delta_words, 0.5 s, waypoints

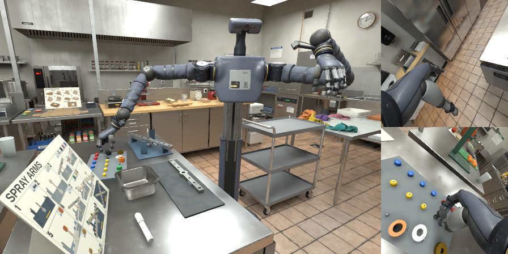R -465 429 1087, 0 100 0, -92 0 -40, 20, tips 15 28 124, 24 64 125, 6 62 125, -10 40 58, -21 40 53. L 496 66 789, 0 100 0, 7 0 100, 96, tips 15 12 123, 21 -106 124, 4 -106 125, -13 -107 122, -28 -104 102. Base. Camera 1392, 0 26 97, 100 -1 0

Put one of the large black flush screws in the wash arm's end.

R up 18 tipaway 0 close 15t502519494i499491497m500493497r499502498l500501499 L right 0 B500500500
